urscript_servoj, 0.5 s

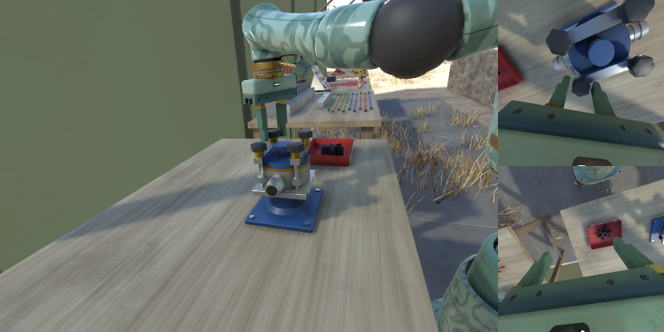R joints 134 53 -97 112 -107 128 -165, 399 -244 369, 0 0 -100, 0 100 0, 110. L joints 84 21 -66 65 -154 126 142, 600 168 161, 0 -1 -100, 55 84 -1, 39. Torso joints 321. Base. Camera 401 707 309, 42 -83 -36, -91 -41 -11
servoj([2.3344, 0.9273, -1.6860, 1.9529, -1.8745, 2.2418, -2.8856]) # right
rq_move(0) # right
servoj([1.4728, 0.3690, -1.1588, 1.1399, -2.6835, 2.2037, 2.4752]) # left
rq_move(164) # left
set_torso([0.321])
set_base([0.000, 0.000, 0.0000])

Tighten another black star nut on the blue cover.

servoj([2.3379, 0.9281, -1.6856, 1.9526, -1.8742, 2.2446, -2.8877]) # right
servoj([1.5924, 0.4045, -1.3922, 1.1499, -2.3942, 2.0203, 1.6655]) # left
rq_move(254) # left
set_torso([0.320])
set_base([0.000, 0.000, 0.0003])
